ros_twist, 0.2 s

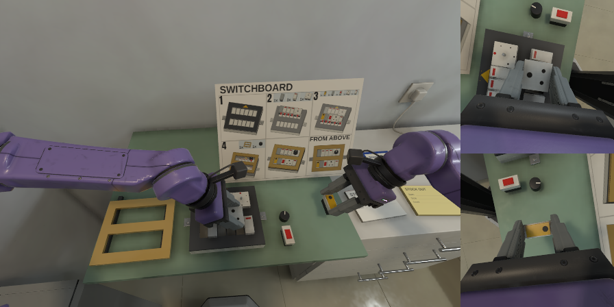R 351 -272 96, 1 50 -87, 100 0 1, 44. L 332 -27 95, 2 -50 -87, -100 -4 0, 44. Base. Camera 128 -5 553, 65 -4 -76, -6 -100 0

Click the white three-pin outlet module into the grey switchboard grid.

right_twist: {linear: {x: 0.000, y: 0.000, z: 0.000}, angular: {x: 0.00, y: 0.00, z: 0.00}}
right_gripper: {position: 0.034}
left_twist: {linear: {x: -0.006, y: -0.004, z: -0.006}, angular: {x: 0.00, y: 0.00, z: 0.00}}
left_gripper: {position: 0.034}
cmd_vel: {linear: {x: 0.000, y: 0.000}, angular: {z: 0.00}}
